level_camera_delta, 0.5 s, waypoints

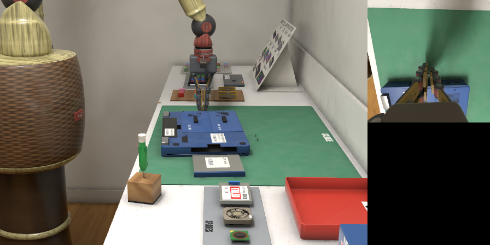R 62 475 1819, -1 100 0, 100 1 2, 4. Base. Camera 511, 0 28 96, 100 1 0

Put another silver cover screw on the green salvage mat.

R500514500500501499515 B500500500
